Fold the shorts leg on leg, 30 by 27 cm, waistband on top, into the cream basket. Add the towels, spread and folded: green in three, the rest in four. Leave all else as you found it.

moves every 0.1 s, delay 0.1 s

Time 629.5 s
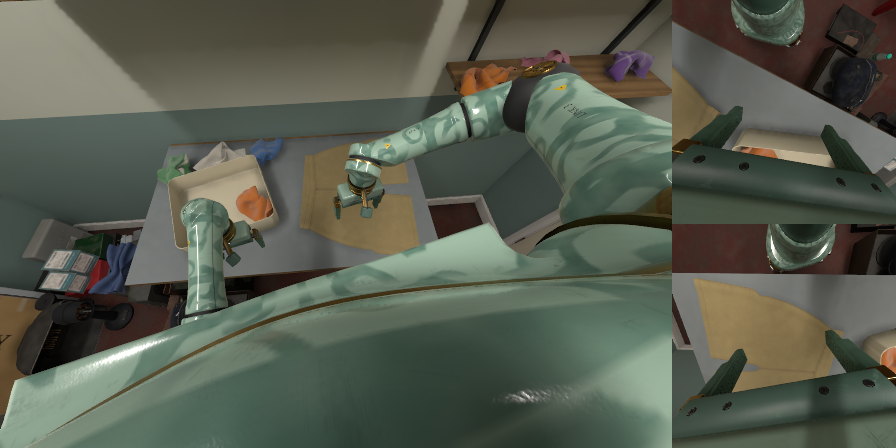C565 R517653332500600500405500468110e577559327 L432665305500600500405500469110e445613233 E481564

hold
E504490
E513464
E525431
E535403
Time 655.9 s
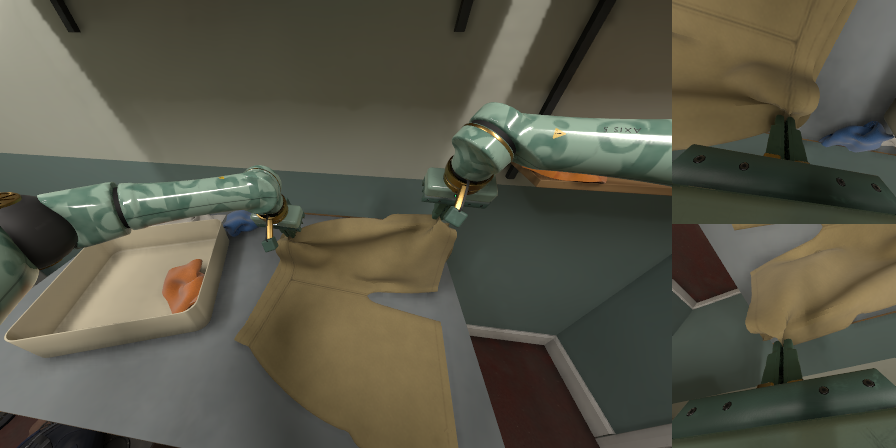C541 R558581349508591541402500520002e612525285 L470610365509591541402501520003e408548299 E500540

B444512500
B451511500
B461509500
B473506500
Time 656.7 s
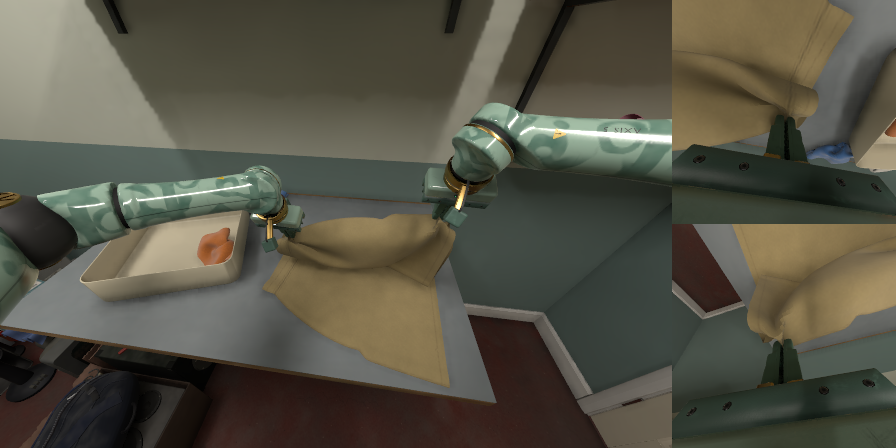C541 R558581349508591541402500520002e612526285 L470610365509591541402501520003e408548299 E500540

hold
hold
hold
R500500500
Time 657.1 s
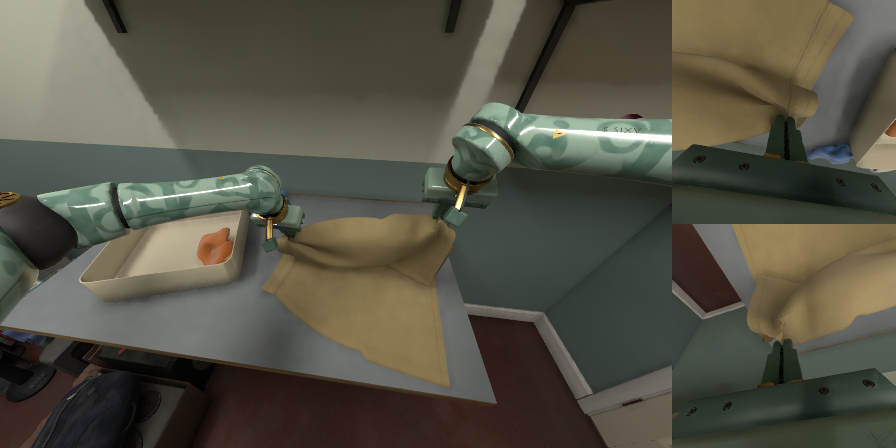C541 R558581349508591541402500520002e612525285 L470610365509591541402501520003e408548299 E500540

hold
hold
hold
hold
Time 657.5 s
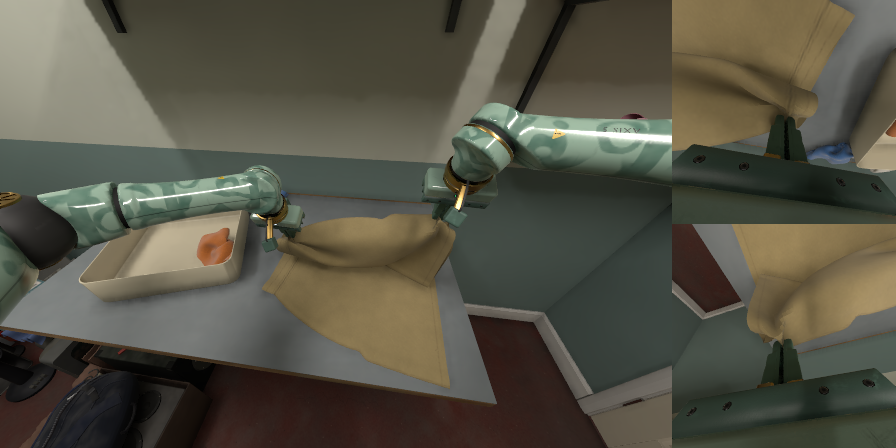C541 R558581349508591540402500520002e612525285 L470610365509591541402501520003e408548299 E500540

hold
hold
hold
hold
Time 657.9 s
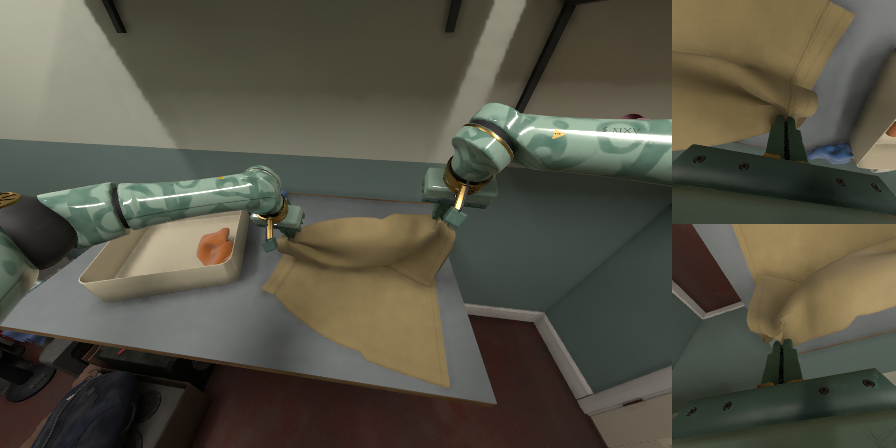C541 R558581349508591540402500520002e612525285 L470610365509591541402501520003e408548298 E500540

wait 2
R500500498 L500500499
R499503494 L499501497
R498507489500501500500 L499503495501501500500
R497511484 L498505493
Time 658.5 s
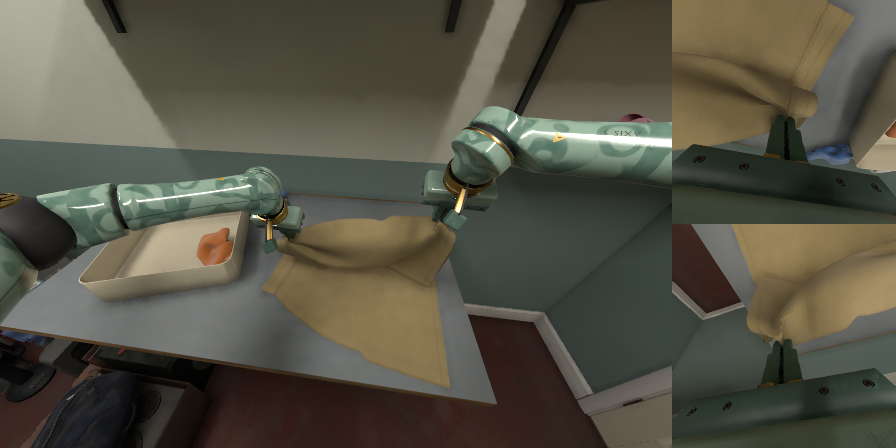C541 R557582347508591541402500520002e612526284 L470610364509591541402501521003e407548298 E500540

R496514480500502500500 L497507491502501500500
R496516479 L497508490502501500500
R495517479500501500500 L498508490502502500500
R495517479500502500500 L498508491502502500500
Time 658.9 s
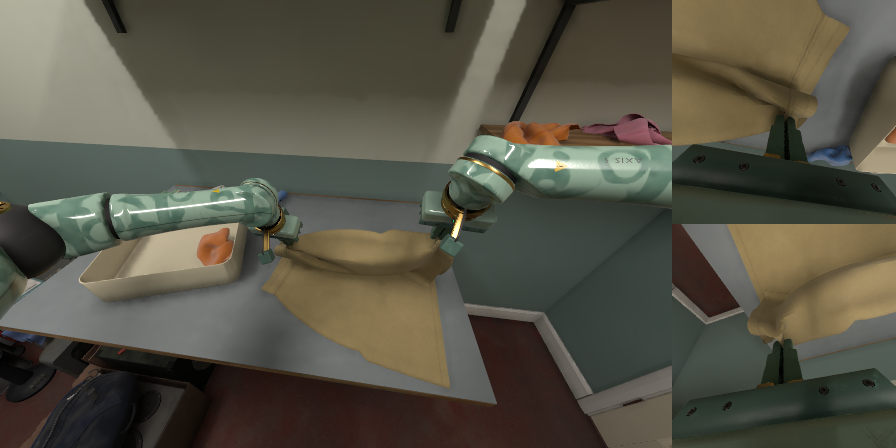C541 R556589339509591541402500522002e614528284 L469614360510589544403500523003e404550297 E500540

R496517479 L497507491502501499500
R496517479500501500500 L497507491502501499500
R496517480500502500500 L498508490
R496518480 L498508491501501500500
